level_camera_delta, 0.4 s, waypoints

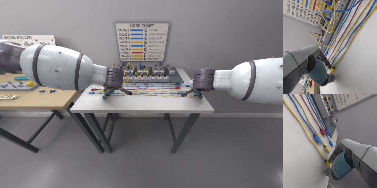R 373 398 467, 57 82 5, 0 -6 100, 9, tips 21 37 153, 23 79 155, 9 54 93. L -234 397 467, -57 82 1, 6 5 -100, 9, tips 22 -37 153, 24 -79 155, 9 -54 93. Base. Head 0 40. Camera 1271, 0 64 77, 100 0 0

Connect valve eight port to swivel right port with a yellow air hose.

R500506489500500500501t500500500i500500500m500499500 L501506489t500500500i500500500m500500500 B500500500
